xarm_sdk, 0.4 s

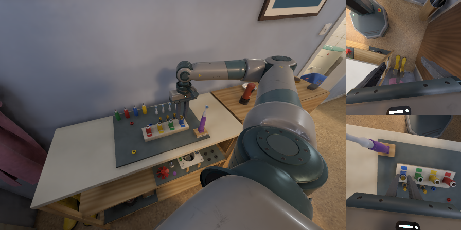R 447 -450 94, 0 0 -100, 40 92 0, 28. L 470 479 257, 0 0 -100, 0 100 0, 128. Base. Head -44 44. Camera 113 -57 601, 51 -50 -70, -70 -72 0
right.set_servo_cartesian([447.3, -450.1, 93.6, 179.8, -0.1, 156.3])
right.set_gripper_position(185)
left.set_servo_cartesian([470.4, 479.0, 256.7, -180.0, -0.1, -180.0])
left.set_gripper_position(850)
base.move(0.0, 0.0, 0.0)
head.move(-44.1, 44.1)

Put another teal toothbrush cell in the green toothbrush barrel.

right.set_servo_cartesian([460.5, -451.9, 107.6, 179.8, 0.0, 156.3])
left.set_servo_cartesian([470.5, 479.0, 256.9, -180.0, 0.0, -180.0])
base.move(0.0, -0.1, 0.0)
